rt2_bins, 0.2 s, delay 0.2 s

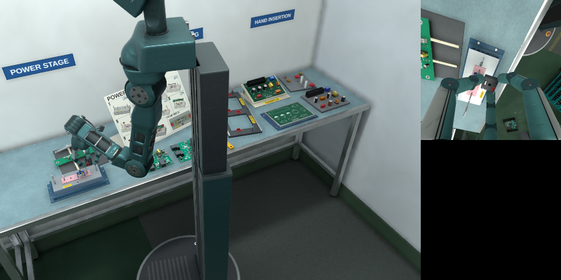R 350 -215 137, 0 0 -100, -7 100 0, 30, tips 0 -23 152, 21 12 152, -20 12 152. Base. Camera 111 1002 1145, -18 -76 -62, -97 23 -1

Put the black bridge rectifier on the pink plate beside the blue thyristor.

0 128 128 128 128 128 128 228 128 128 128 128 128 128 128 128 128 150 128 126
